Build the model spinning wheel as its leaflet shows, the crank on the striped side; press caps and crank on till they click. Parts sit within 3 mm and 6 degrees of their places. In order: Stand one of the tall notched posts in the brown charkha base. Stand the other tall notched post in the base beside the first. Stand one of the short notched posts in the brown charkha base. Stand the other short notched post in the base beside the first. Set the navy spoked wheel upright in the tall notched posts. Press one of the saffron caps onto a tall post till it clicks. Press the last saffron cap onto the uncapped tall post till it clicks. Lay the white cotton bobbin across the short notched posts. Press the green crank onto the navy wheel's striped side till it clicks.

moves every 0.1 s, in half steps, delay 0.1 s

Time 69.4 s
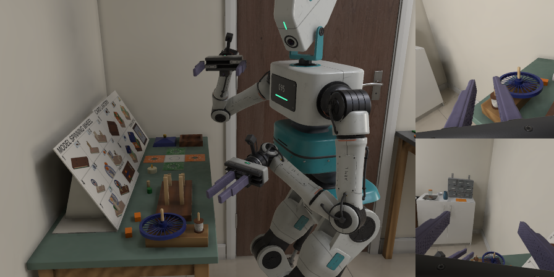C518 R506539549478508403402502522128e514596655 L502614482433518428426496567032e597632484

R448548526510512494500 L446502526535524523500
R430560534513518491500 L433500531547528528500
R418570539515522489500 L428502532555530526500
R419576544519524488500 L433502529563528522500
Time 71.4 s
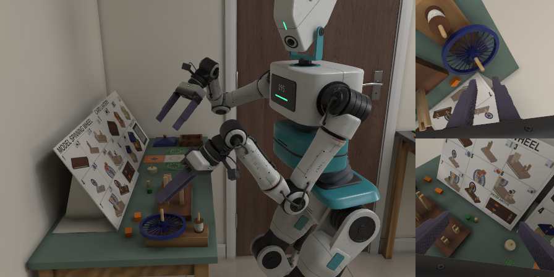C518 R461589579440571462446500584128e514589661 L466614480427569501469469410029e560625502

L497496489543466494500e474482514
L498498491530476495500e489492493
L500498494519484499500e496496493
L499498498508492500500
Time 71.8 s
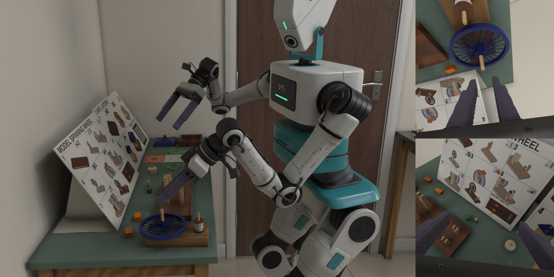C518 R461589579440571462446500584128e514589662 L466613478430571505490498401029e554621505

R500500500
hold
hold
L500508500
L500516500
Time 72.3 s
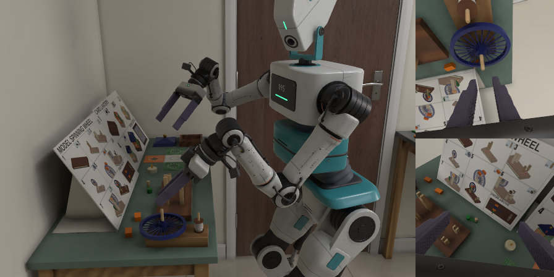C518 R461589579440571462446500584128e514589661 L466613478429571505492500400029e554621505

L500526500
L500534500
L500532500
L502526500
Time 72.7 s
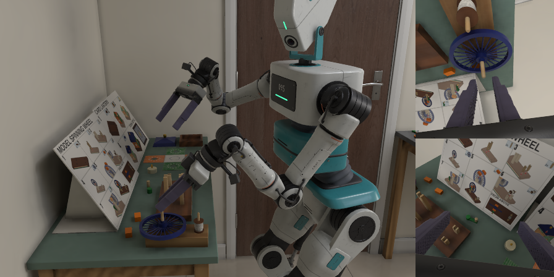C518 R461589579440571462446500584128e514589661 L466618478429571505492500400029e557623506

L500518500
L500512500
hold
hold
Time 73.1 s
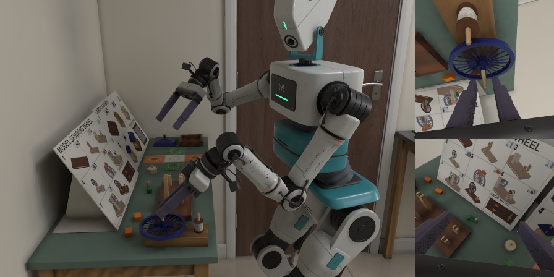C518 R461589579440571462446500584128e514589661 L466623478429571505492500400029e560624507

L500500500500500500471
hold
hold
hold
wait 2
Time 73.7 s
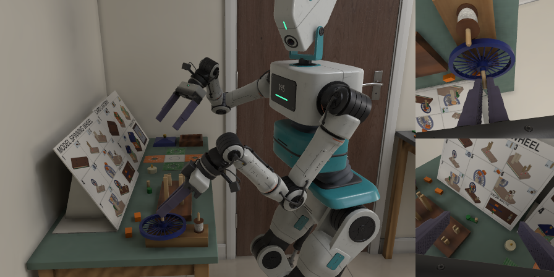C518 R461589579440571462446500584128e514589661 L466623478429571505492500400007e560624507

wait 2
L500494500
L500488500
L500478502496502499500
L501472504492508500500
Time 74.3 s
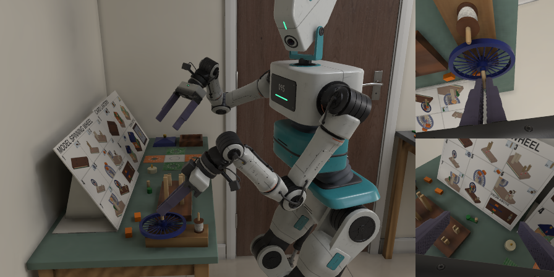C518 R461589579440571462446500584128e514589661 L466622478429571505492500400006e559624506

L504466509484518500500
L507464514473528501500
L511464523461540501500
L515464531452550501500
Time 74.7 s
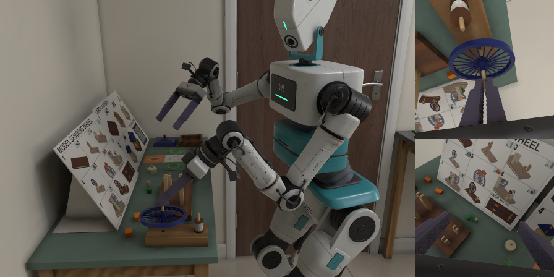C518 R461589579440571462446500584128e514589661 L467615480430571505480487403006e557623502

L518466537446554501500
L519468540446556501500e496492458
L520470544446556501500
L519470546446556501500
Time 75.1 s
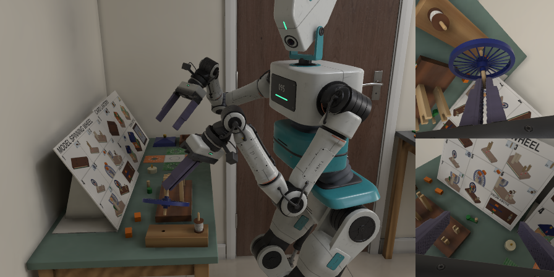C518 R461589579440571462446500584128e514589661 L470607487431573504446452431006e557622492

L521472547446556501500
L521474548446556501500
L518476550446556501500
L518478550446556501500
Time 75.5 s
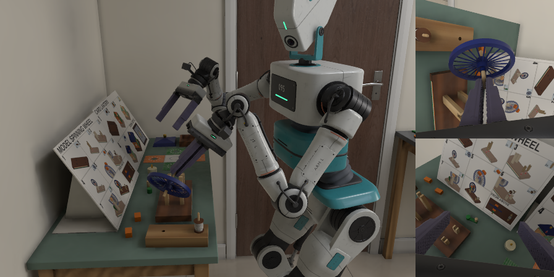C518 R461589579440571462446500584128e514589661 L475601498432573502428433484006e554617482

L519480548446556501500e476454447
L517484548446556501500e476444438
L514488545447556499500e476428432
L512490542446556501500e475410426
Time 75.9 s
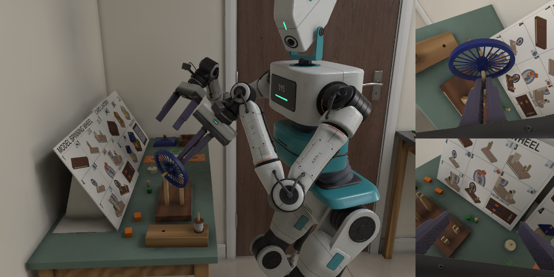C518 R461589579440571462446500584128e514589661 L479597508431573499434438543006e549608471

L511496540446556501500e477398428
L507502537447556499500e480394441
L505508530449554498500e486404457
L502516525453552497500e492436475
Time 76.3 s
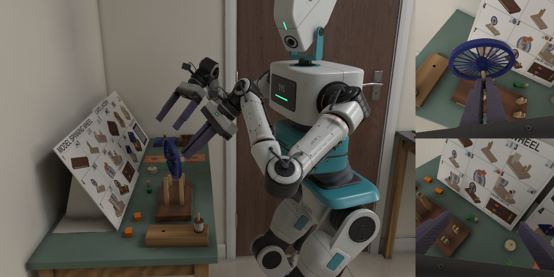C518 R461589579440571462446500584128e514589661 L481596517430572497462467586006e544586457

L500530518462544497500
L499542514472532495500
L500548508483518492500
L499548504492510492500
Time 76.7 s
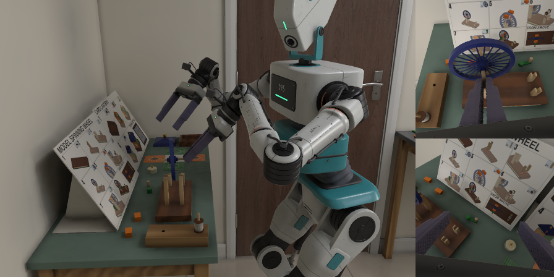C518 R461589579440571462446500584128e514589661 L482602521432573498493496600006e543578453

L500540502498504493500
L500526500
L502512500500500498500
hold
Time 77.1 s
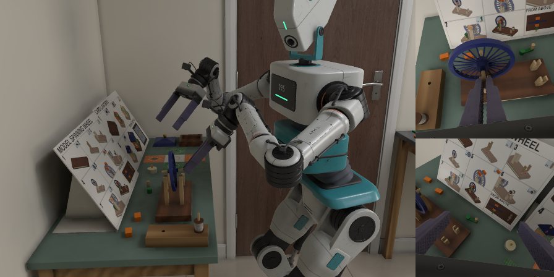C518 R461589579440571462446500584128e514589661 L481611522435576498497500600006e544581454

L500500500
hold
hold
L502502500501500496500
L501504502500500492500
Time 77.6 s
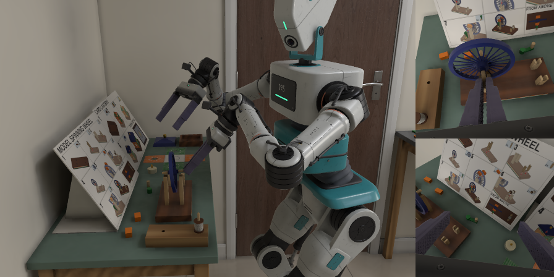C518 R461589579440571462446500584128e514589661 L482612522436577498497500600006e544581453

L500506502500500490500
L500510500500500492500
L498508500
L496504501
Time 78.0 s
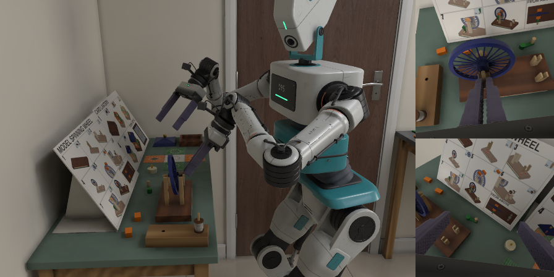C518 R461589579440571462446500584128e514589661 L482613522441581498497500600006e543580454

L496504501500500506500
L496506499500500510500
L499508498499500512500
L500508500499500512500
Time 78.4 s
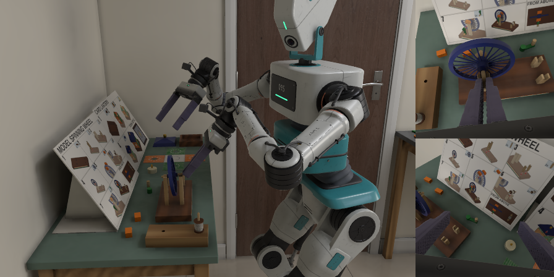C518 R461589579440571462446500584128e514589661 L481615522437578498497500600006e544582454

L502510500499500512500
L502510500499500512500
L502510500500500508500
L502512500501500504500
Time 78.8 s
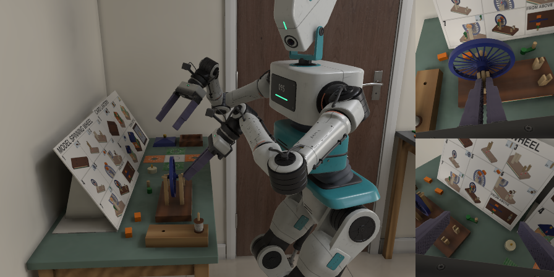C518 R461589579440571462446500584128e514589661 L481617522430572497497501600006e547585453

L502510500
L502508500500500502500
hold
L500502500
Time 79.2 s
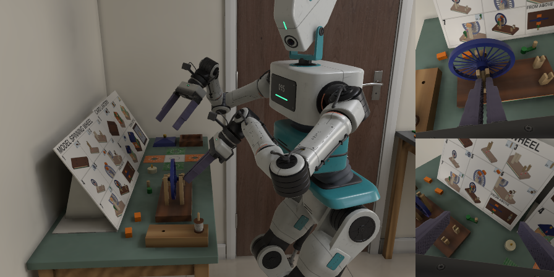C518 R461589579440571462446500584128e514589661 L481619522429571497497501600006e548586452

hold
hold
L500500500500500500524
hold
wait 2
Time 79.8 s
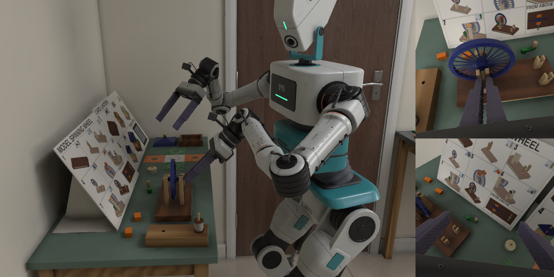C518 R461589579440571462446500584128e514589661 L481619522429570497497500600012e548586452

hold
hold
hold
hold
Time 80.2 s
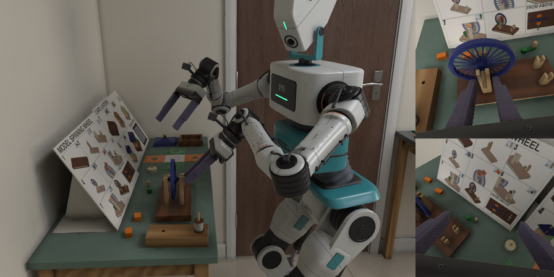C518 R461589579440571462446500584128e514589661 L481619522429570497497500600030e548586452

hold
hold
hold
hold
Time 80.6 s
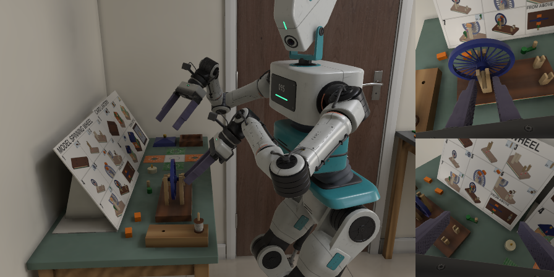C518 R461589579440571462446500584128e514589661 L481619522429570497497500600030e548586452

hold
L504496499
L510490500
L516480500
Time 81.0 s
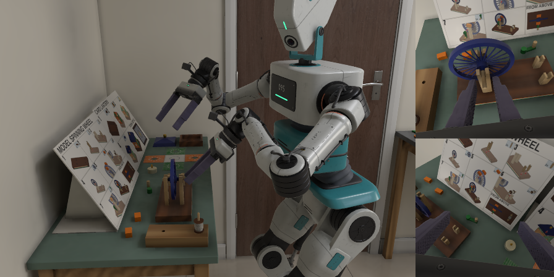C518 R461589579440571462446500584128e514589661 L482618522429570497497501600030e548586452

L521470499
L515454491500498498500
L502440482501496496505
L481432470501496496500
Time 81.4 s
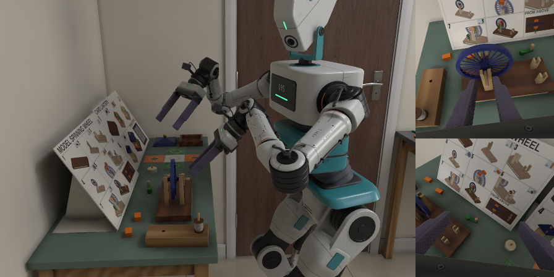C518 R461589579440571462446500584128e514589661 L485610521430571497496500600030e547583452

L459430457501494496510
L440438444499492496500
L426452434499492496506
L417474428501492496500
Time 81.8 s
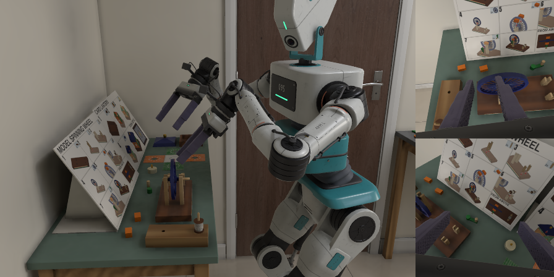C518 R461589579440571462446500584128e514589661 L475596510432573494491500600046e546574449

L413496427501490496504
L415520429501490496500
L417542436501492496500
L425568444500492498500
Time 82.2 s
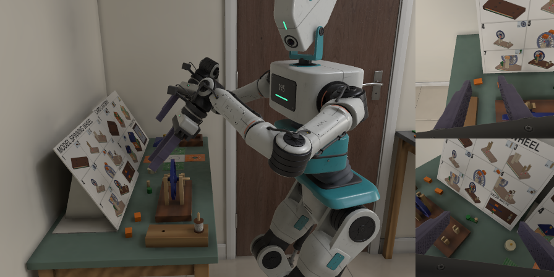C518 R461589579440571462446500584128e514589661 L457597495436576490484500599050e546571448

L435584455500492498500
L447600466500494498500
L458608477498494500500
L472604489498496500500
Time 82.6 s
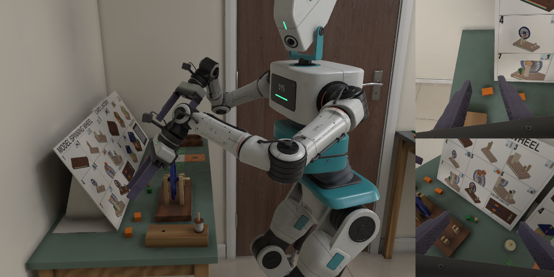C518 R461589579440571462446500584128e514589661 L443615485439578487479499598050e544576451

L480590497500496500500
L489568501
L497544503500498500500
L499520504
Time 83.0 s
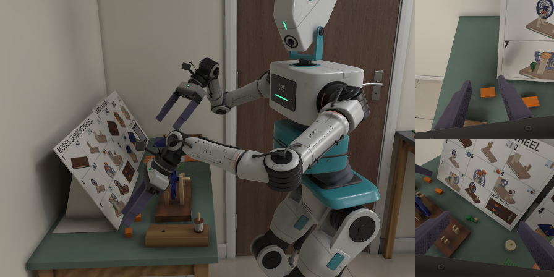C518 R461589579440571462446500584128e514589661 L439632484440579485476500597050e544583455

hold
hold
L502502500
hold
hold
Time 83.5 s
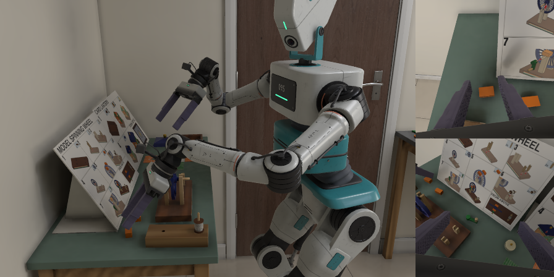C518 R461589579440571462446500584128e514589661 L439634485440579485476500597050e544585456

L500506500500502500500
L500514500
L500524500500502500500
L500528502500504500500
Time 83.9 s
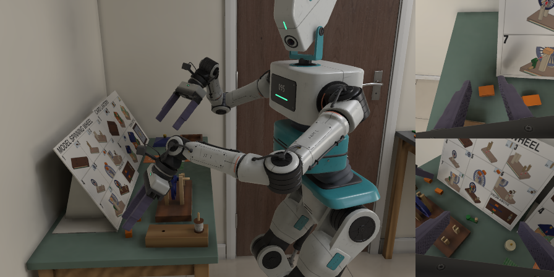C518 R461589579440571462446500584128e514589661 L439636485440579486477500597050e544585456

L501526502
L502522500
L500516500
L500510500
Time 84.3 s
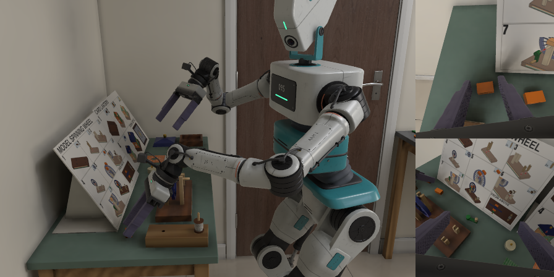C518 R461589579440571462446500584128e514589661 L439641485440579487478500598050e545587456

L500506500
L500502500
hold
L500500500500500500460
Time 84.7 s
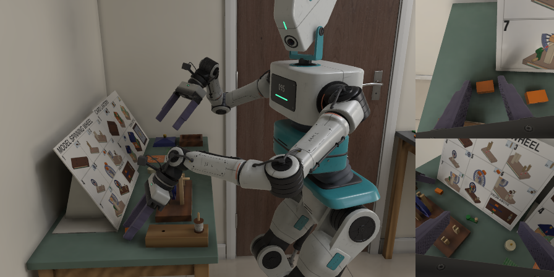C518 R461589579440571462446500584128e514589661 L439643485440579487478500598050e545588456

L500500500500500500460
L500500500500500500460
hold
L500500500500500500469
hold
